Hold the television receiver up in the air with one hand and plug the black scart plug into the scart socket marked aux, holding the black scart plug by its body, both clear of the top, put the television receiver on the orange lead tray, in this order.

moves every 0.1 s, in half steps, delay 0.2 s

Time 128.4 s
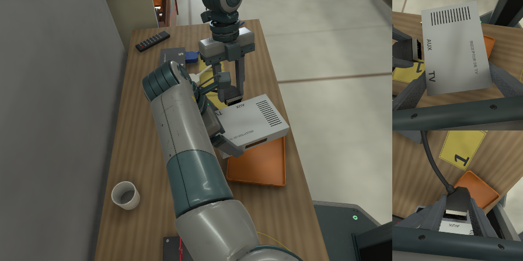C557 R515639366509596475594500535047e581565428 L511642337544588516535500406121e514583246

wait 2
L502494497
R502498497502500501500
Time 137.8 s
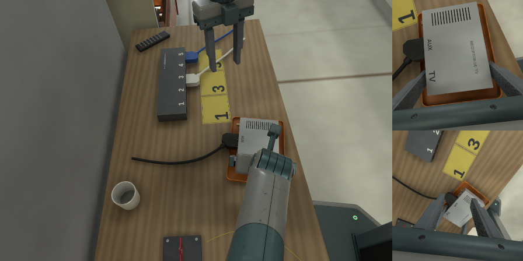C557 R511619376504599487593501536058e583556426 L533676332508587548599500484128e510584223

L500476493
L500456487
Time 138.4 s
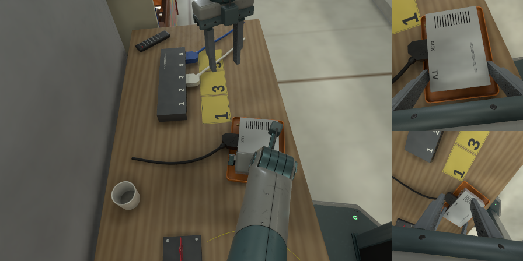C557 R511619376504599487593501536058e583556426 L533669330508587548599500485128e511578219

L500414477
L501438483
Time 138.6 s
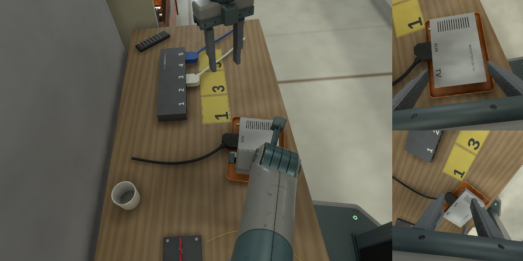C557 R511619376504599487593501536058e583556426 L532661328507587548599500485128e511573216

hold
hold
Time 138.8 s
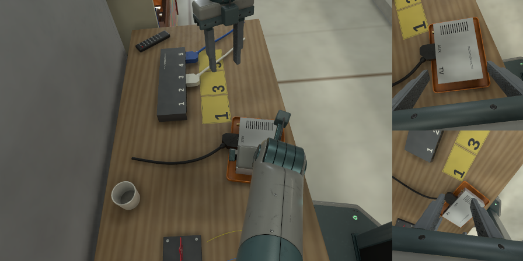C557 R511619376504599487593501536058e583556426 L532654326507587548599500485128e512568213

hold
hold
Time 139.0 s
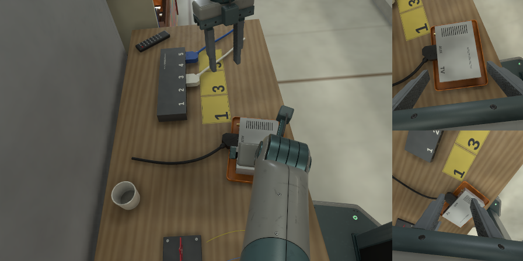C557 R511619376504599487593501536058e583556426 L532651325507587548599500484128e513567213

hold
L502498497
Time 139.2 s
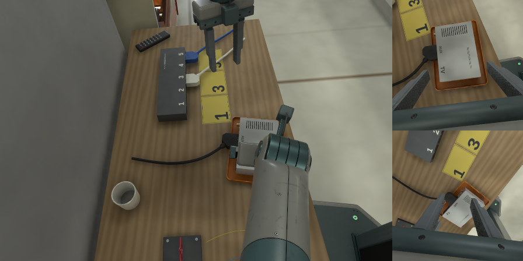C557 R511619376504599487593501536058e583556426 L532651325508587548599500484128e513567213

hold
hold
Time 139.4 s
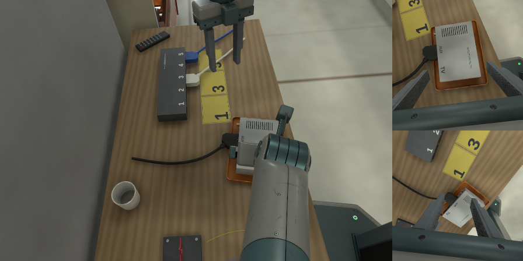C557 R511619376504599487593501536058e583556426 L532651325508587548599500484128e513567213

hold
hold
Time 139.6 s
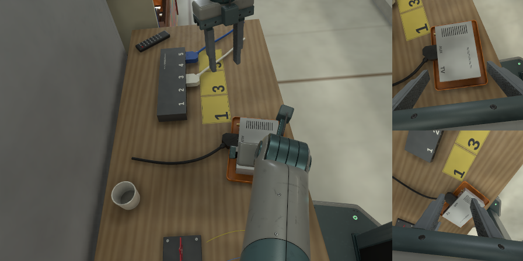C557 R511619376504599487593501536058e583556426 L532651325508587548599500484128e513567213

hold
hold
